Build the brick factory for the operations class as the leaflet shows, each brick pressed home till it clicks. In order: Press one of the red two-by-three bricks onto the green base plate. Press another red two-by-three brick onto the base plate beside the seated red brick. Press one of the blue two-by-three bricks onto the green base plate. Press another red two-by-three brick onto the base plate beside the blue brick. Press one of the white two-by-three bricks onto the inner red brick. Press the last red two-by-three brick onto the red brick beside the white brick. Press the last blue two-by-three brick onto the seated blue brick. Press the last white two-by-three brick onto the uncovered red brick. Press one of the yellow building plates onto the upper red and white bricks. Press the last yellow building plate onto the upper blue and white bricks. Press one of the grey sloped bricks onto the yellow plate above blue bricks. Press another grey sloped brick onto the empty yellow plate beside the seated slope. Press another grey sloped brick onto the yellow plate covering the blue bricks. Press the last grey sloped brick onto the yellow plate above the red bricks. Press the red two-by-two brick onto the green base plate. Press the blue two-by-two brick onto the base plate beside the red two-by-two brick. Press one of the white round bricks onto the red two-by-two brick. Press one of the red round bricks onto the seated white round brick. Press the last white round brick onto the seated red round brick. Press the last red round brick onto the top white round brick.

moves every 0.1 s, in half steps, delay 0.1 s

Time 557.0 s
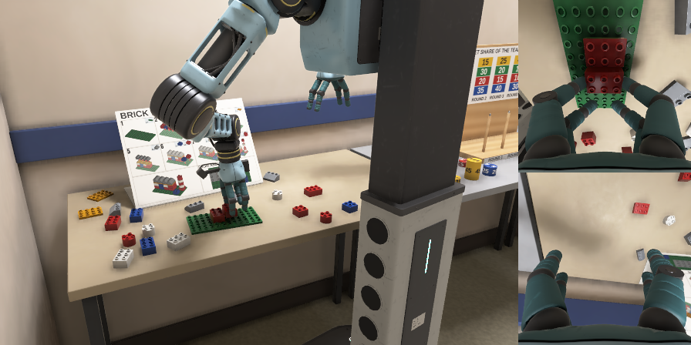C521 R556568575500600500416500445112t519434631i519566631m481566631r481434631e632522576 L483622501509600502469501595042t519528631i519470631m481485628r481515628e467540430

Lt500473491i500539483m500518491r500482491
L501504498i500540483m500512494r500488494
L501506498
L502508501
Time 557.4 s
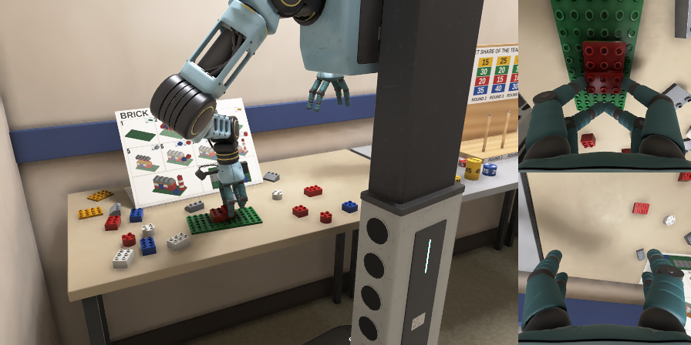C521 R556568575500600500416500445112t519434631i519566631m481566631r481434631e632522576 L483623501509600502469501595041t519527630i519470631m481494625r481505624e467540430

L500508500
L501510498
L501514498
L503518499
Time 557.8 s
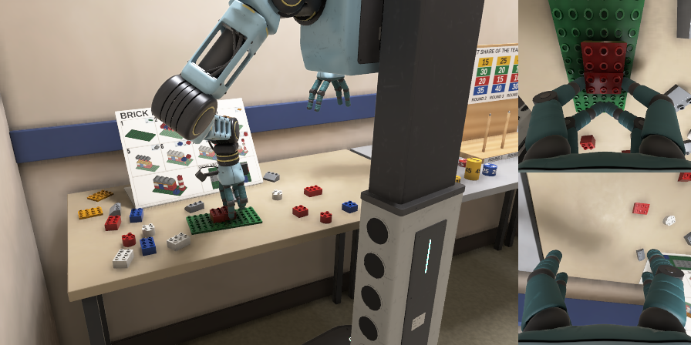C521 R557568575500600500416500445112t519434631i519566631m481566631r481434631e632522576 L483624501509600502469501595041t518527630i519470631m481494625r481505624e467540430

L501522498
L501526498
hold
hold
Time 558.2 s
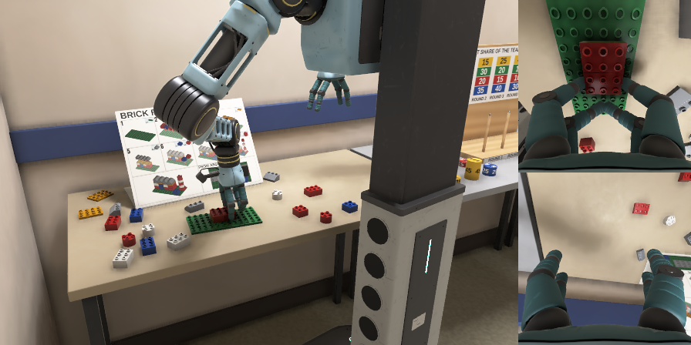C521 R557568575500600500416500445112t519434631i519566631m481566631r481434631e632522576 L483625501508600501469501595041t518527630i519470631m481494625r481505624e468541431

hold
L501510496t500480494i500531489m500509495r500491495
L501502496t500493499i500511498m500503499r500497499e504500493
L501498496t500501500i500499500m500499500r500501500
L501498496t500503500i500497500m500497500r500503500
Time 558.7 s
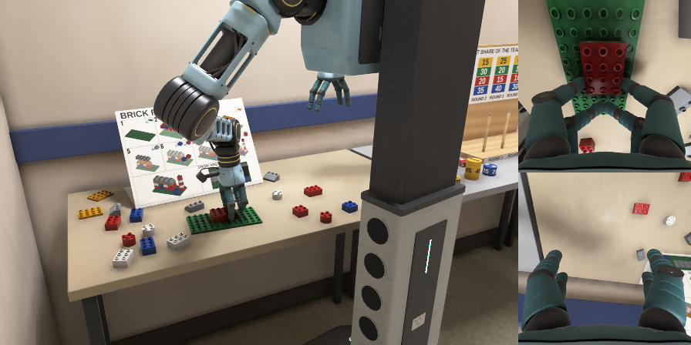C521 R557568575500600500416500445112t519434631i519566631m481566631r481434631e632522576 L483625501508600501469501595042t518527630i519469631m481494625r481506625e468541431

L501496496t500505500i500496500m500495500r500505500
L501490498t500511500i500490500m500478504r500522504
L503480499t500511500i500493500m500476505r500524505
L500468500500498500500t500504500i500499500m500481504r500520504
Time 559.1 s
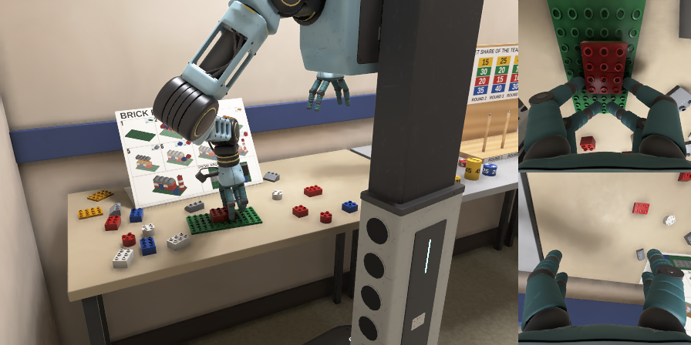C521 R556568575500600500416500445112t519434631i519566631m481566631r481434631e632522576 L483624501509600501469501595053t518533630i519464631m481486626r481513626e468541430

L498450499500486500500m500487502r500513502
L492436499500472500500t500498501m500492501r500508501
L478428501500452500500m500495501r500505501
L466430501500434500500e492478478
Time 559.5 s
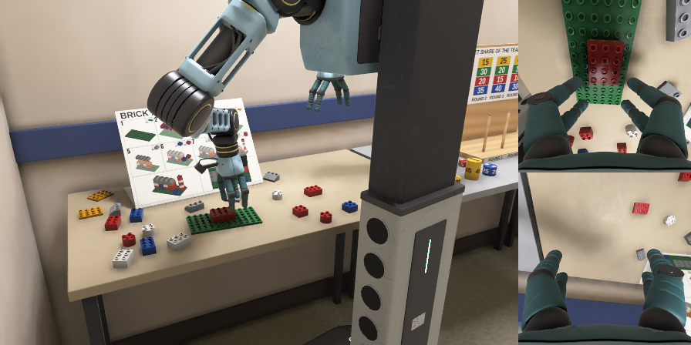C521 R556568575500600500416500445112t519434631i519566631m481566631r481434631e632522576 L482617501508600502462501593059t518538630i519462631m481466630r481534630e466538428

L457440502500416500500e499486478
L453450503500406500500m500499500e505492479
L453462503500400500500e511500485
L454470504500398500500e517508487
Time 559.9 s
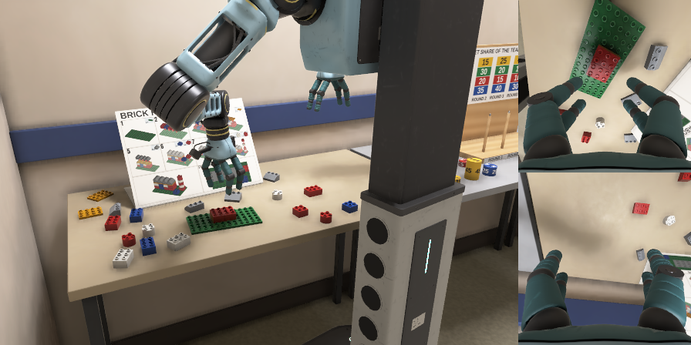C521 R556568575500600500416500445112t519434631i519566631m481566631r481434631e632522576 L474604502506600507420501560059t518537631i519463631m481463631r481537631e465534423

L459476503500398500500e524516491
L461480502500398500500e529522495
L464484501499398502500e532528498
L466486499499398502500e534532505
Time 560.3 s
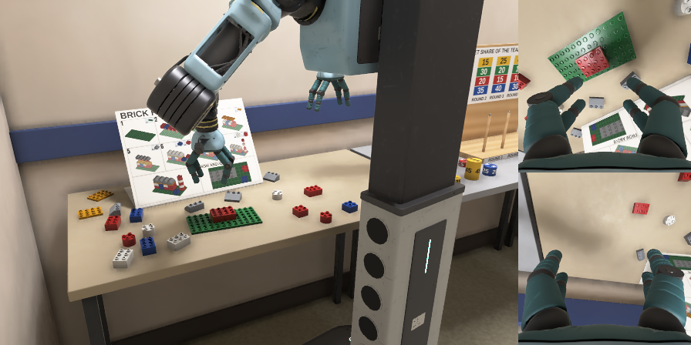C521 R556568575500600500416500445112t519434631i519566631m481566631r481434631e632522576 L467601503502600509400501508059t518537631i519463631m481463631r481537631e469536422

L468488500499398502500e537536510
L470488501500398500500e539536515
L470492501500398500500e542538520
L471492499499400502500e542538527
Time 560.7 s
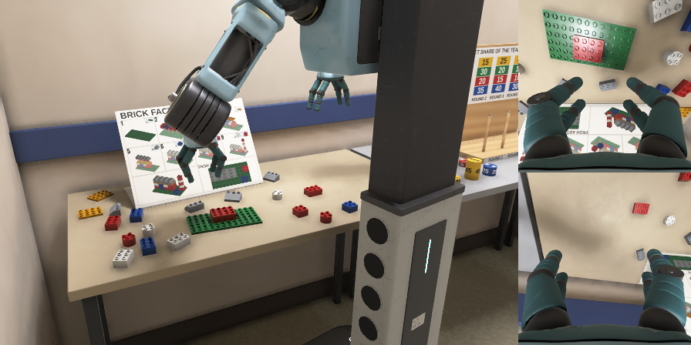C521 R556568575500600500416500445112t519434631i519566631m481566631r481434631e632522576 L461598503496600508415501447059t518537631i519463631m481463631r481537631e475542423

L471494499499400502500
L472496497499398502500
L472498497500398500500
L471498499500398500500
